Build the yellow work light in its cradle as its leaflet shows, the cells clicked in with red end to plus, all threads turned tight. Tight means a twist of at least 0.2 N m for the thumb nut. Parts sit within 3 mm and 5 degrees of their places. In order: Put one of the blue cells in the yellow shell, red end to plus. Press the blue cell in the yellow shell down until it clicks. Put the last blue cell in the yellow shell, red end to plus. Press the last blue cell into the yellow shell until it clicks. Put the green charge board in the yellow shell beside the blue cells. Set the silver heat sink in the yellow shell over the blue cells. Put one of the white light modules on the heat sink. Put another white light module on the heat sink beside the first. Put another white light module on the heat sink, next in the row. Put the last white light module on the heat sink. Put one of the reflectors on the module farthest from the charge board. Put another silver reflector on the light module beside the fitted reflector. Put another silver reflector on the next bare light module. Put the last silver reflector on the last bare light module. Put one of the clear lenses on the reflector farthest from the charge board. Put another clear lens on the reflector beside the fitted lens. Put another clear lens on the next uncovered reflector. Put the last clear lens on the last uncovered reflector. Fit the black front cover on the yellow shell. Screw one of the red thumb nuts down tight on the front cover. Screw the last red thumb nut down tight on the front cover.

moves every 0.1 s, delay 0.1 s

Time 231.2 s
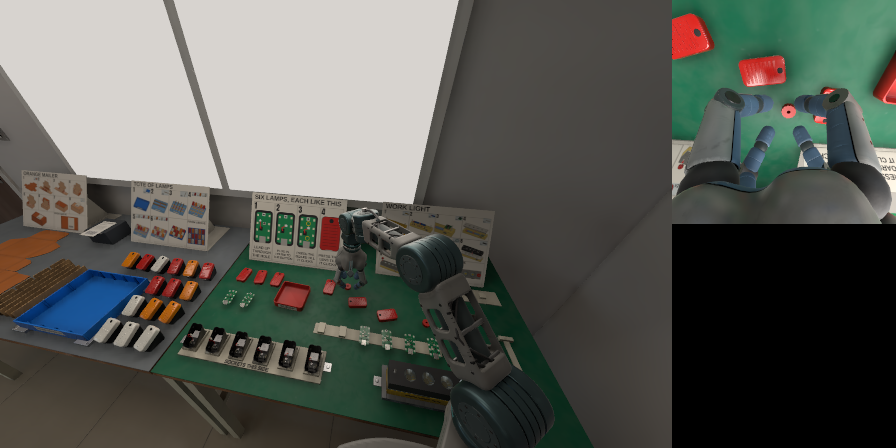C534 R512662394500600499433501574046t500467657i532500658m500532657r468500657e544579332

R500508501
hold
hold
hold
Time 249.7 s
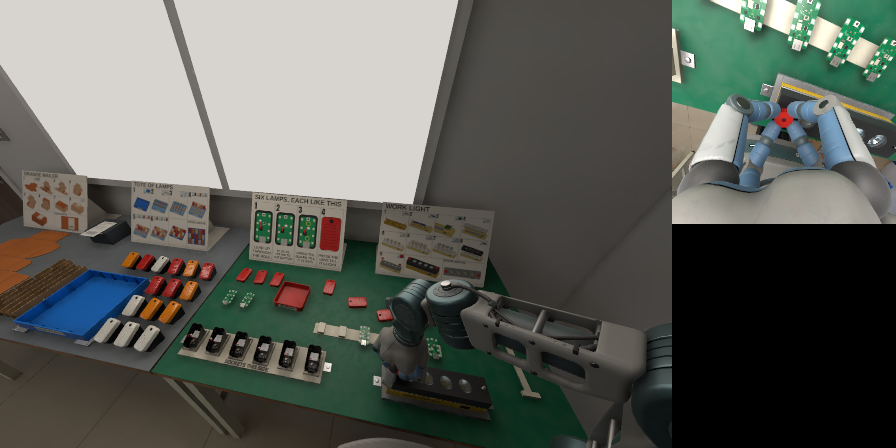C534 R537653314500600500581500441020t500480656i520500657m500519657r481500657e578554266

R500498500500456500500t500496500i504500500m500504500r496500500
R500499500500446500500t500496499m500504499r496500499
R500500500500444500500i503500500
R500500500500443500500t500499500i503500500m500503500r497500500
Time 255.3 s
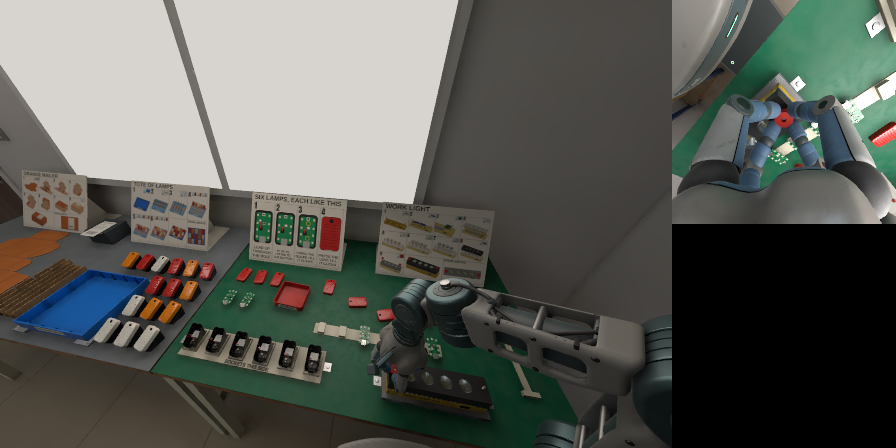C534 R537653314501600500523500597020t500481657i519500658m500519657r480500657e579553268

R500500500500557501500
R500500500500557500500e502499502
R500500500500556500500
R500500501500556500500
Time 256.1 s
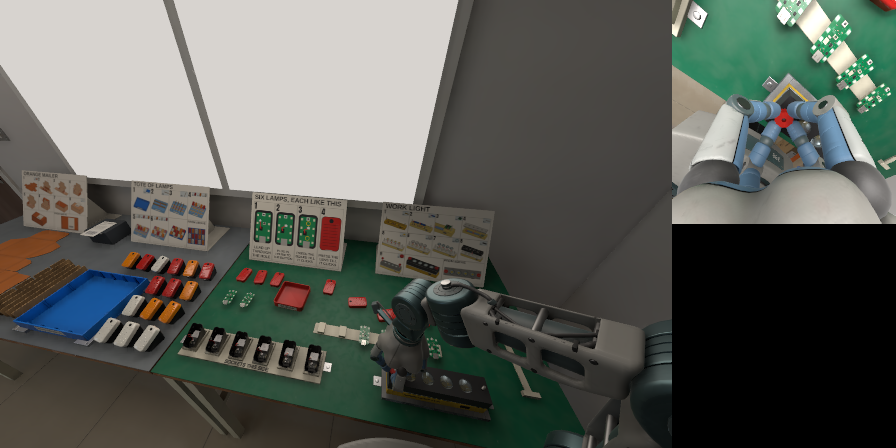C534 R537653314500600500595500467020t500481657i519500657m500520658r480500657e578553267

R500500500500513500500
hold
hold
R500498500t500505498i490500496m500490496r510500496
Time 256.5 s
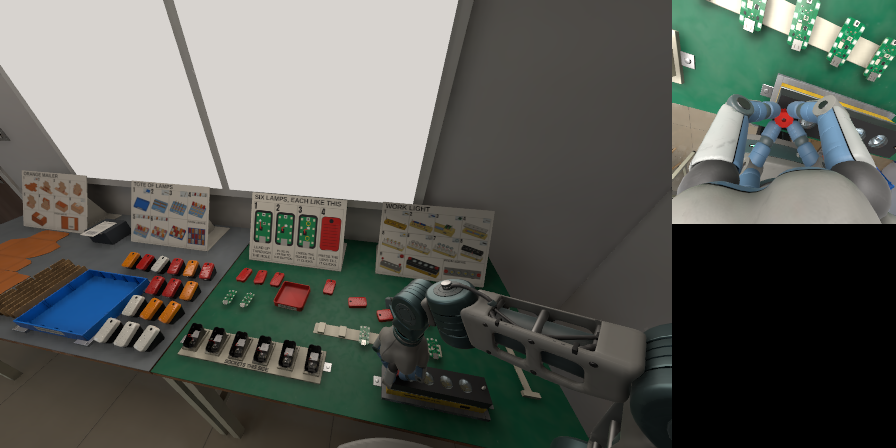C534 R537653315500600500581500441020t500481657i519500658m500520658r480500657e578554266

R500497500500496500500t500502500i497500499m500497499r503500499
R500497500500476500500t500499500i501500500m500501500r499500500
R500498500500455500500t500497500i503500500m500503500r497500500
R500499500500446500500t500495499i505500499m500505499r495500499
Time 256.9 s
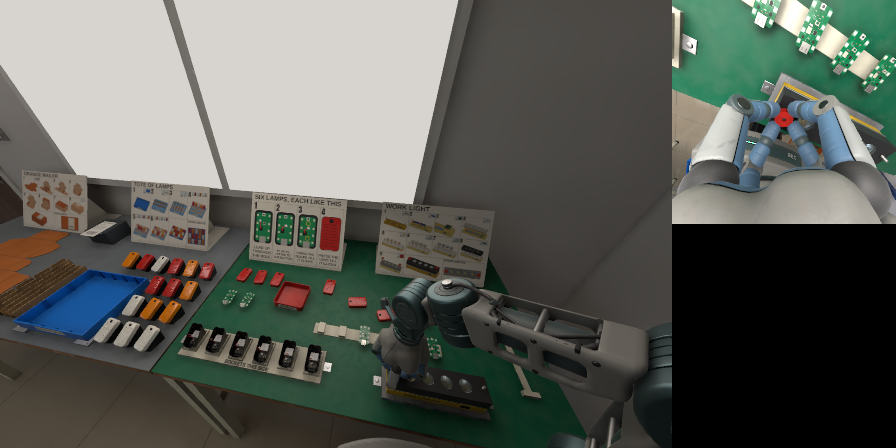C534 R537653314500600500592500461023t500479657i521500658m500521658r479500658e578553267

R500499500500444500500t500494500i507500499m500506499r494500499
R500500500500444500500t500496501i505500500
R500500500500444500500i502500500m500502500r498500500
R500500500500443500500
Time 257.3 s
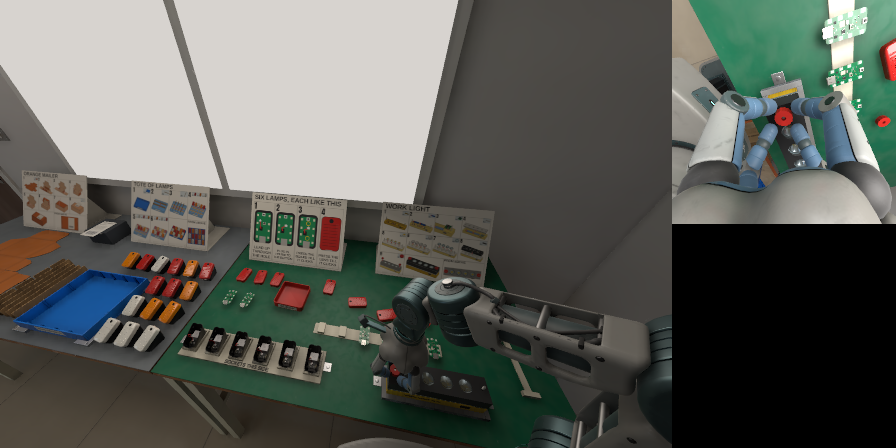C534 R537653314500600500591500541034t500474657i527500657m500527657r473500657e580553268

R500500500500443500500
R500500500500444500500
R500500500500444500500
R500500500500444500500
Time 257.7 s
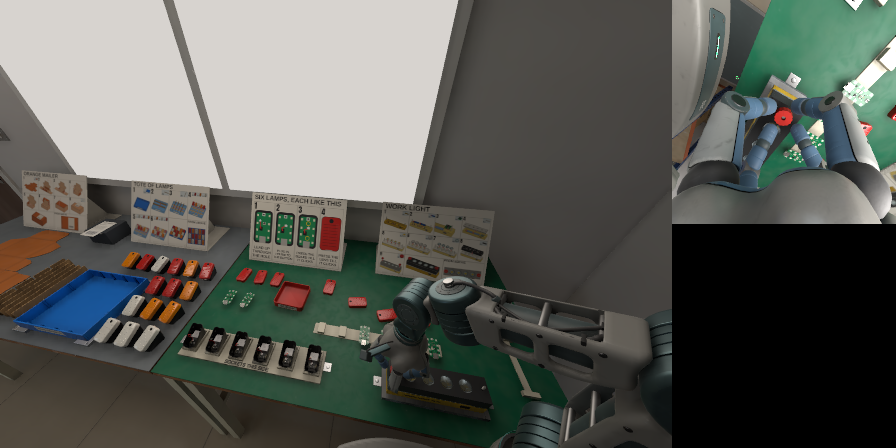C534 R537652315500600500530500595034t500473658i527500657m500527657r473500657e581553269

R500500500500444499500
R500500500500444499500e498500501
R500500500500444500500
R500500499500443500500
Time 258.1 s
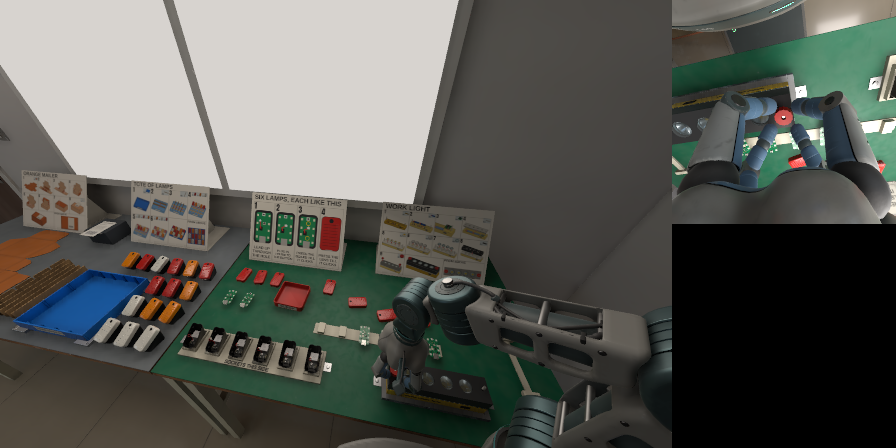C534 R537653315500600500450500587034t500473658i526500657m500527657r473500657e582552270

R499500500500443500500
R500500501500444500500
R500500500500444500500
R500500500501444500500
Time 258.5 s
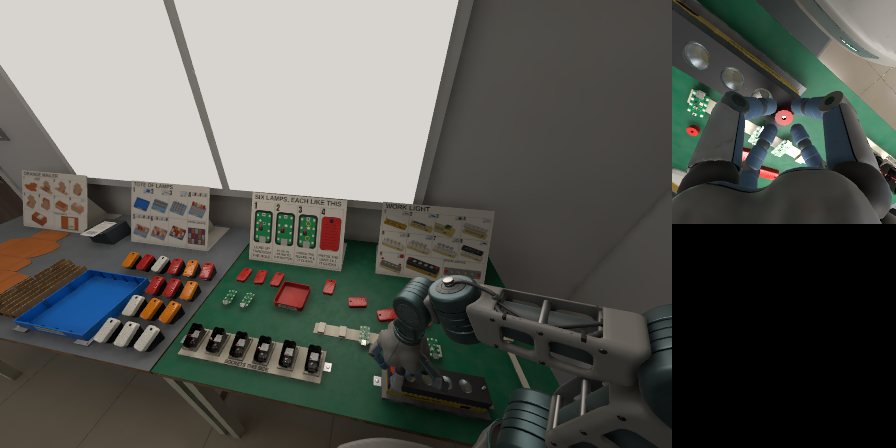C534 R537652315500600500402500521034t500473658i526500657m500527657r473500657e582553271

R500500500501444500500
R500500500500444499500
R500500500500443499500e497499500
R500500500500443500500
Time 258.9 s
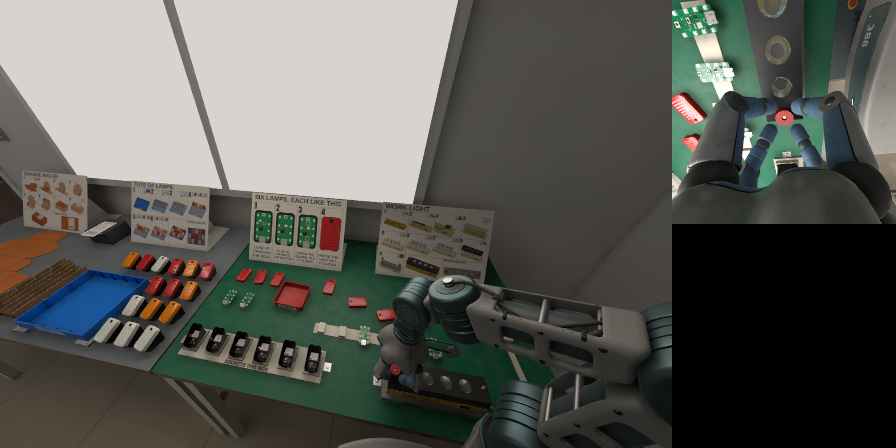C534 R537653314500600500419500442034t500473658i526500657m500527657r473500657e583553271

R500499499500444500500
R500500501500444500500
R500500500501444500500
R500500499501444500500e499500498
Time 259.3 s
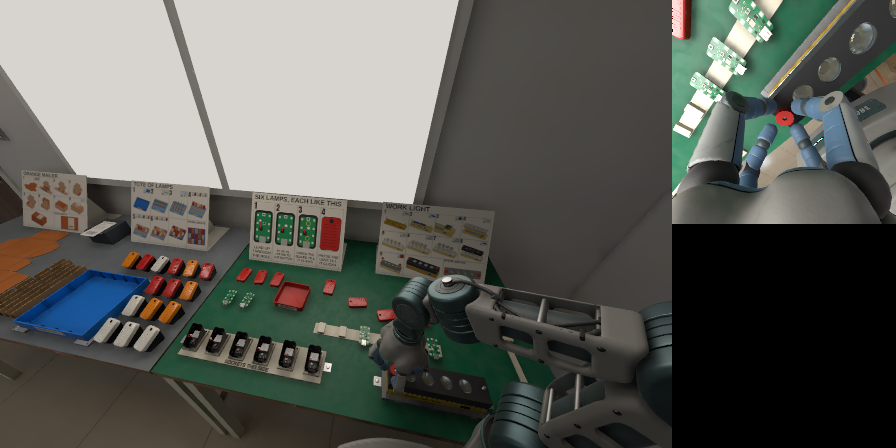C534 R537653314500600499488499401034t500473658i526500657m500527657r473500657e583553271

R500500500500447500500
R500500500500467500500
R500500501500488500500
R500500500500498500500
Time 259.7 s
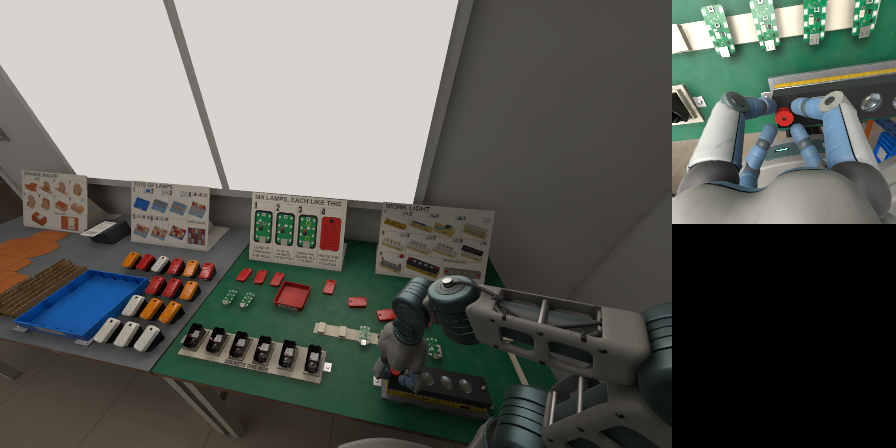C534 R537653314500600500547500412034t500473658i526500657m500527657r473500657e583553271

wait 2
R500501500t500506500i495500500m500495500r505500500
R500502500
Rt500506500i495500500m500495500r505500500
R500501500500504500500t500506500i495500500m500495500r505500500
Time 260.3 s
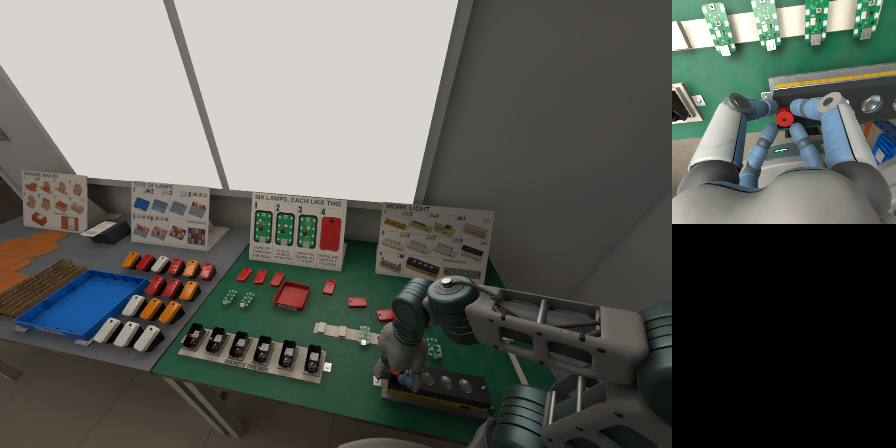C534 R537653315500600500548500412027t500478658i523500657m500524657r476500657e582553271

R500500500500523500500t500506500i495500500m500495500r505500500
R500500500500544500500t500501499i499500500m500500499r505500500
R501500500500555500500t500504498i496500498m500495498r504500498
R500501500500557500500t500507496i491500495m500490495r508500496
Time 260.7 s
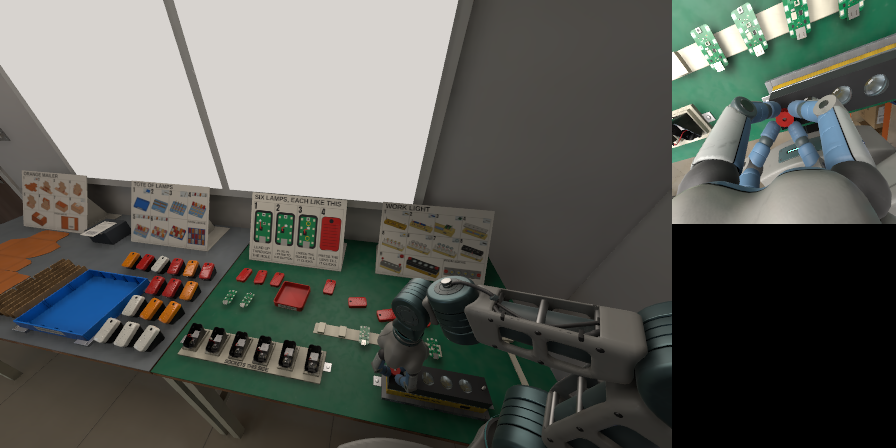C534 R537653315500600500517500401022t500481659i521500658m500522658r480500658e582553271

R500501500500556500500t500510495i486500493m500486493r512500493
R500500500500556500500i487500494m500487494
R500500500500557500500
R499500500500557500500
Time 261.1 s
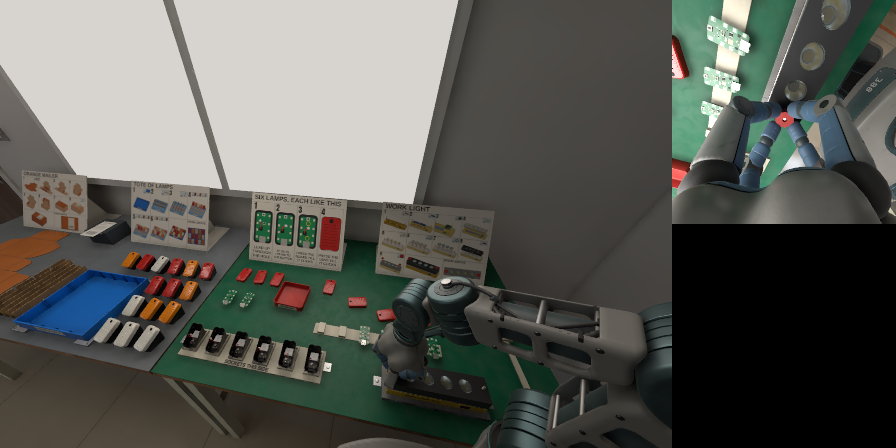C534 R537653315500600500438500421020t500482657i520500657m500521657r481500657e582553271

R499499500500556500500e496500496
R499499500500556501500
R499500500500557501500
R499500500500556500500
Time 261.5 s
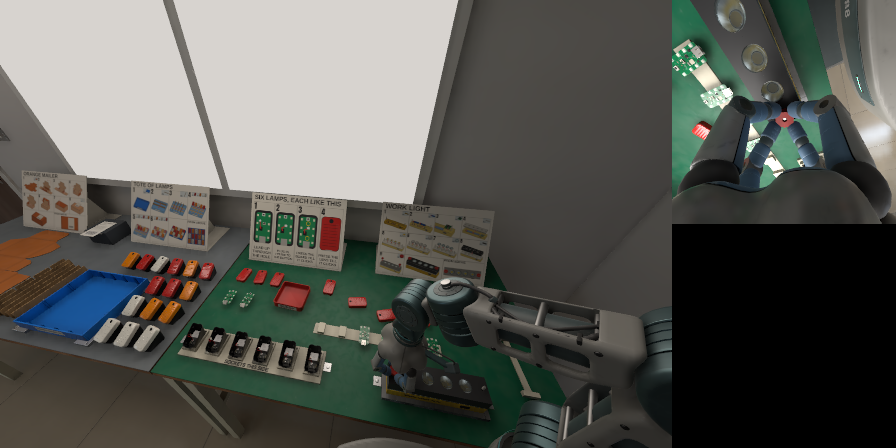C534 R537653315500600500400500493020t500482657i520500657m500520657r481500657e581553270

R499499500500556500500
R499499501500557501500
R499500501500557501500
R499500501500556500500e495501495
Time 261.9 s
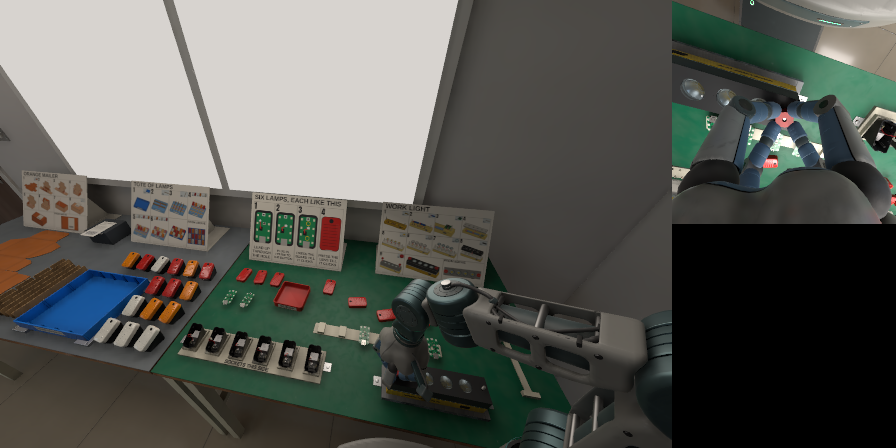C534 R537653314500600500428500569020t500481657i520500657m500520657r481500657e580553269

R499499501500556500500
R500499500500557500500
R500500501500557500500
R500500501500556500500e503499502
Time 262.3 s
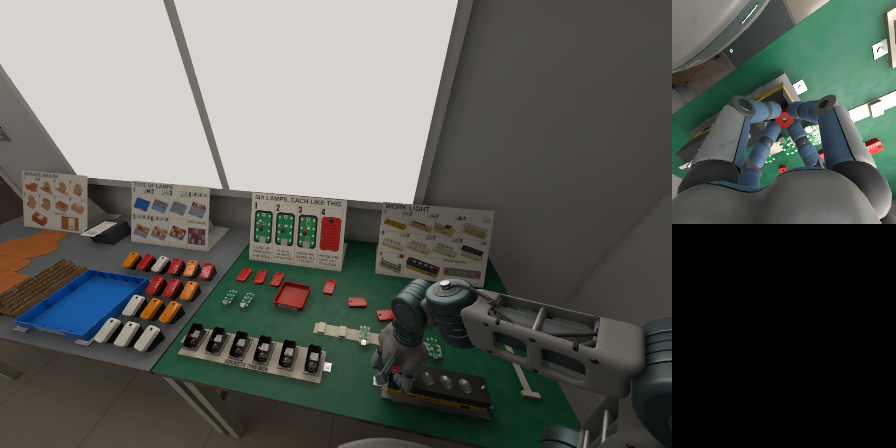C534 R537653314500600500503500600020t500482657i520500657m500520657r480500657e578553267

R500500501501556501500
R500500501500557500500
R500499500500557500500e500500501
R500500500500556500500
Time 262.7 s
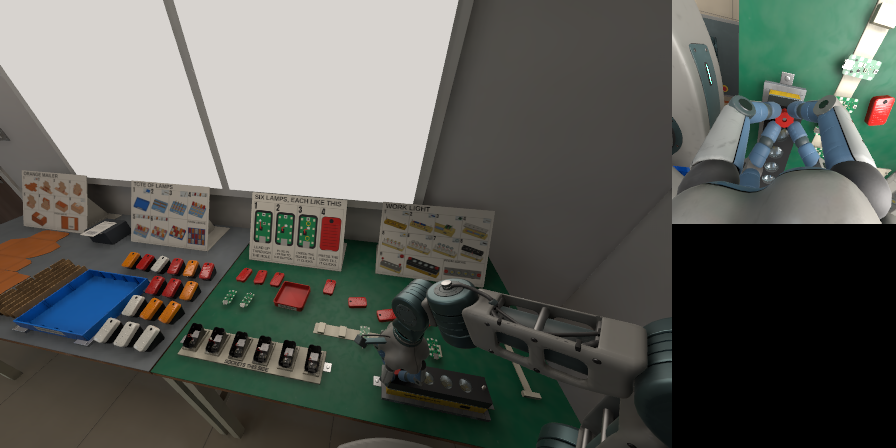C534 R537653315500600500576500565020t500482657i519500657m500520657r480500657e579553268

R501500500500556500500
R501500499500557500500
R500500500500557500500
R500499500500553500500
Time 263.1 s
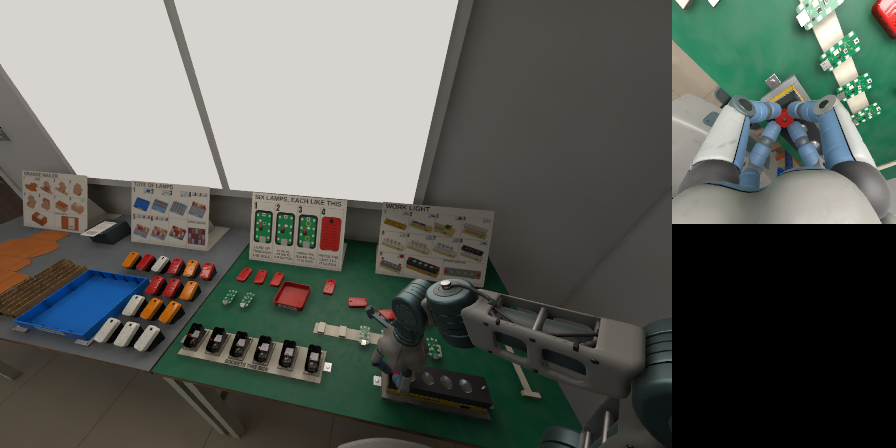C534 R537653315500600500599500488020t500482657i519500657m500520657r480500657e579553267

R500499500500533500500
R500500500500512500500
hold
hold
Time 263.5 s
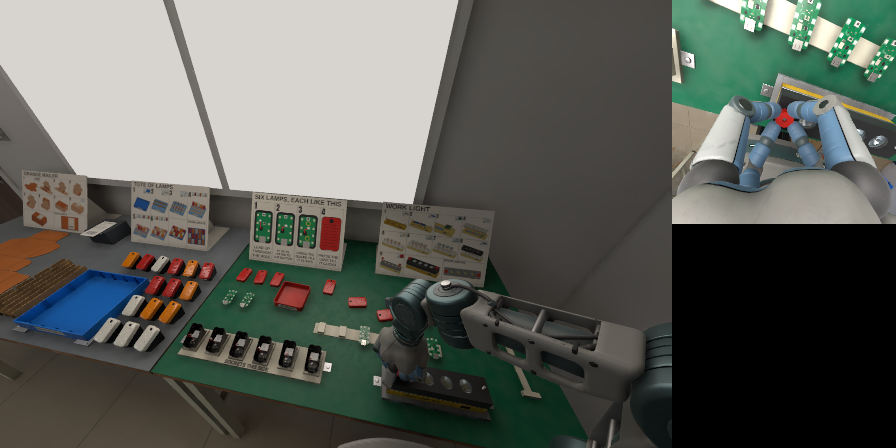C534 R537654314500600500581500441020t500482657i519500657m500521657r480500657e578554266

R500498500t500506497i491500496m500491496r509500496
R501496499500496500500t500502499i497500499m500497499r503500499
R501496499500477500500t500499500i501500500m500501500r499500500
R500498500500456500500t500497500i503500500m500503500r497500500
R500499501500446500500t500495500i505500500m500505500r495500500
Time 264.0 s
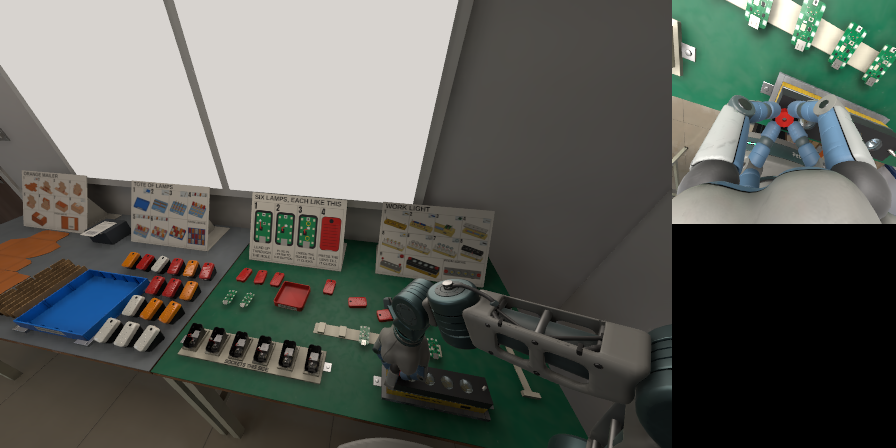C534 R537653314500600500588500453022t500480658i521500658m500521658r480500657e579553266

R500500500500444500500t500493500i506500500m500506500r493500500
R500500500500444500500t500495500i504500500m500503500r496500500
R500500500500444500500
R500500500500444500500
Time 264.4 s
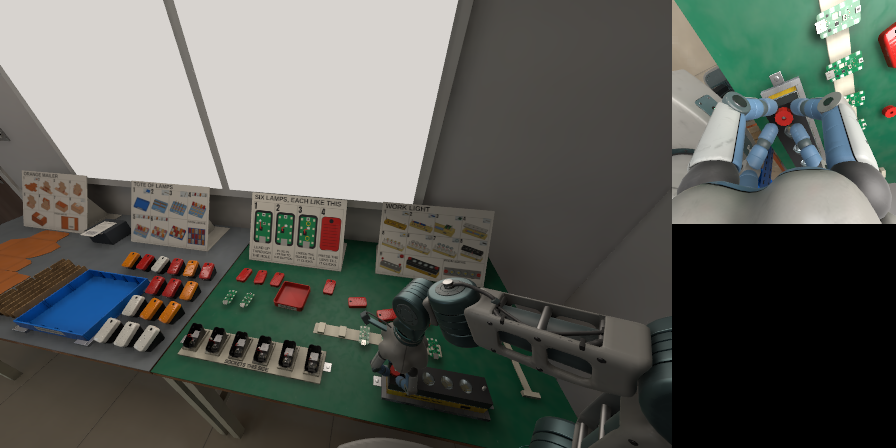C534 R537652314500600500595500531034t500474658i526500658m500527658r474500657e580553268

R500500500500444500500
R500500500500444500500e500500501
R500500500500443500500
R500500499500443500500
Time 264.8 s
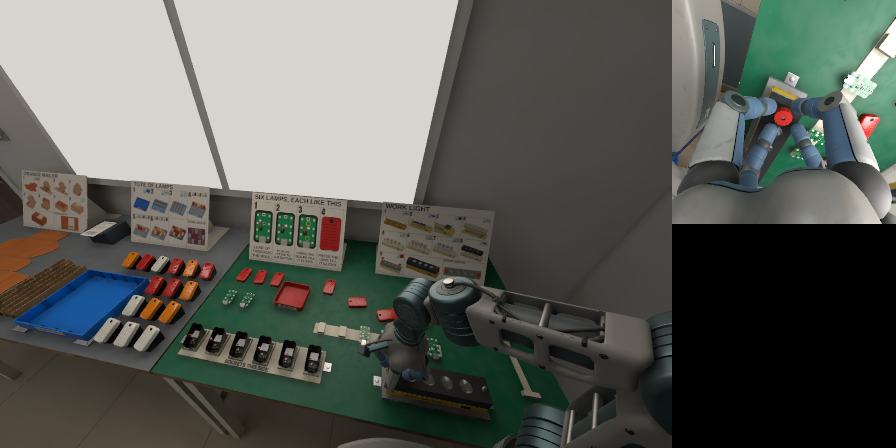C534 R537652314500600500541500591034t500473657i526500658m500527658r473500657e581553269

R500500500500444499500
R500500500500444499500
R500500500500444500500
R500500500500444500500
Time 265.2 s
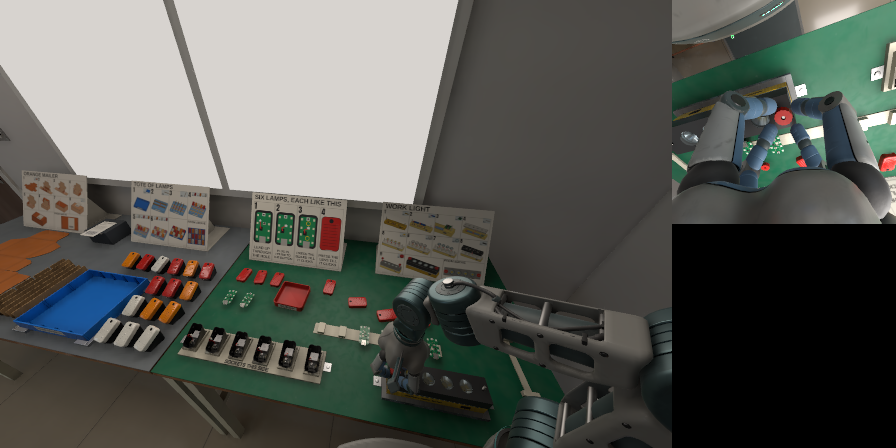C534 R537652314500600500460500592034t500473657i526500658m500527658r473500657e582552270

R500500500500444500500
R500500500500444500500
R500500500500444500500
R500500500501444500500
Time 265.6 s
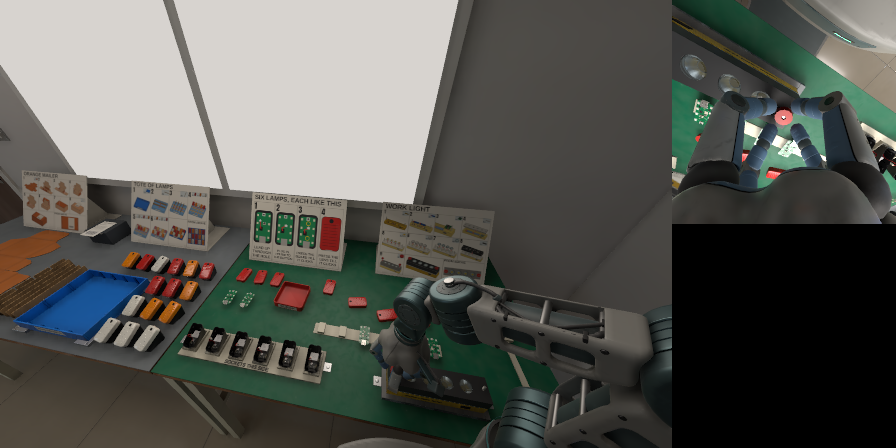C534 R537652314499600500405500532034t500473657i526500658m500527658r473500657e583553271

R500500500501444500500
R500500500500444499500e497499499
R500500500500444499500
R500500499500444500500
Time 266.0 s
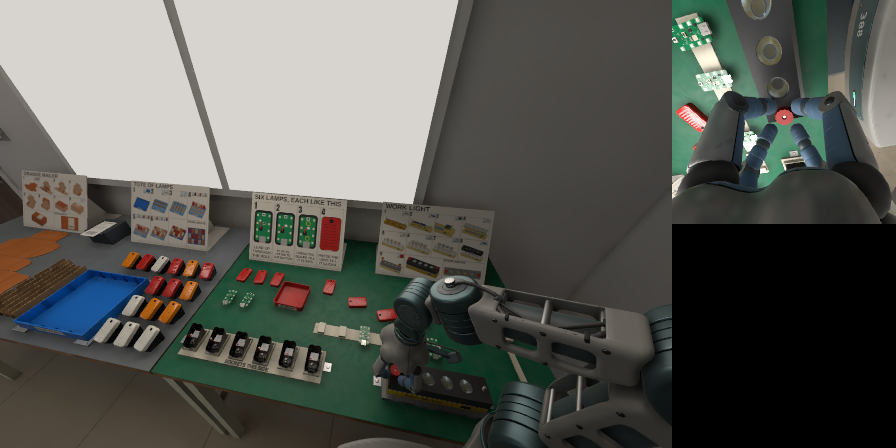C534 R537652314500600500412500452034t500473657i526500658m500527658r473500657e583553271

R499500501500443500500
R500500500501443500500
R500500500501448500500e499499498
R500500500500467500500
